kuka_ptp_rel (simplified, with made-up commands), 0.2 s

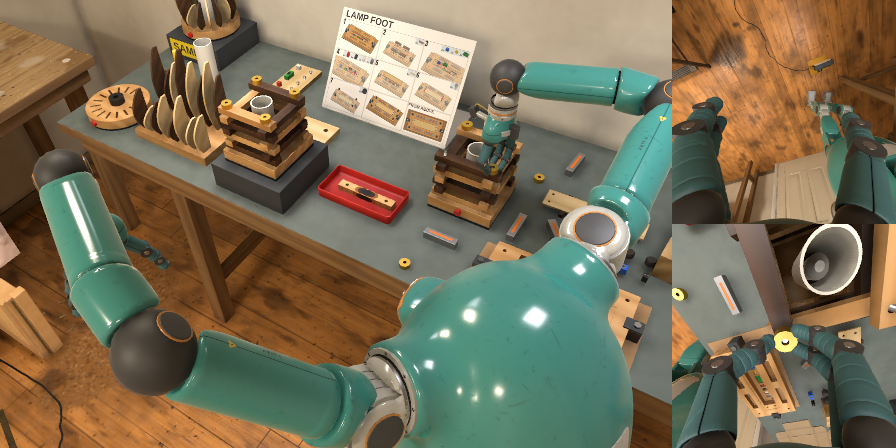R joints 104 96 -87 112 107 -86 116, 400 -373 183, -1 0 -100, 18 -98 0, 15, tips 0 -17 145, 12 15 146, -12 15 146. L joints -6 138 18 77 136 -95 93, 401 458 358, 0 -1 -100, 0 -100 1, 126, tips 0 75 145, 12 -74 147, -12 -74 147. Torso joints 472. Base. Camera -316 449 1112, 60 -34 -73, -53 -84 -5

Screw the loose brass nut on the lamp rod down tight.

R: PTP_REL {A1 0.74, A2 -0.40, A3 -1.40, A4 -0.09, A5 -0.22, A6 0.32, A7 24.42}
R: GRIP(1.0)
L: PTP_REL {A1 -0.74, A2 -0.08, A3 0.41, A4 0.02, A5 -0.12, A6 0.13, A7 0.06}
SET_torso({t1 1.2})
